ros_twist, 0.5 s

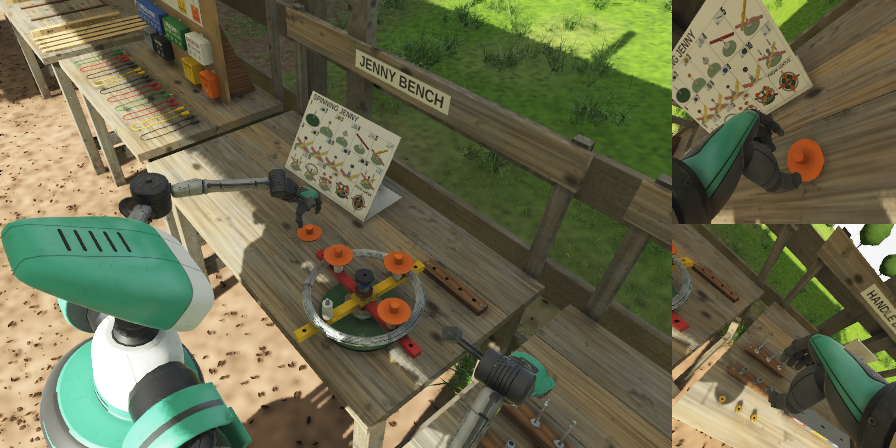R 553 -443 284, 1 0 -100, 100 10 1, 50, tips 15 14 124, 21 79 126, 3 79 126, -13 80 122, -28 82 109. L 667 359 69, 1 2 -100, -96 -27 -2, 43, tips 15 -7 124, 15 -86 125, 6 -43 74, -10 -40 66, -21 -39 60. Base. Camera 52 -614 1081, 44 60 -67, 81 -59 0

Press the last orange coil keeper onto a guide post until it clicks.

right_twist: {linear: {x: 0.000, y: 0.000, z: 0.000}, angular: {x: 0.00, y: 0.00, z: 0.00}}
right_gripper: {position: 0.050}
right_thumb: {thumb_x: 0.000, thumb_y: 0.000, thumb_z: 0.000}
right_index: {index_x: 0.000, index_y: 0.000, index_z: 0.000}
right_middle: {middle_x: 0.000, middle_y: 0.000, middle_z: 0.000}
right_ring: {ring_x: 0.000, ring_y: 0.000, ring_z: 0.000}
right_little: {little_x: 0.000, little_y: 0.000, little_z: 0.000}
left_twist: {linear: {x: 0.000, y: 0.001, z: -0.029}, angular: {x: 0.00, y: 0.00, z: 0.00}}
left_gripper: {position: 0.040}
left_thumb: {thumb_x: 0.000, thumb_y: -0.006, thumb_z: 0.000}
left_index: {index_x: 0.000, index_y: 0.007, index_z: 0.000}
left_middle: {middle_x: 0.000, middle_y: 0.000, middle_z: 0.000}
left_ring: {ring_x: 0.000, ring_y: 0.000, ring_z: 0.000}
left_little: {little_x: 0.000, little_y: 0.000, little_z: 0.000}
cmd_vel: {linear: {x: 0.000, y: 0.000}, angular: {z: 0.000}}
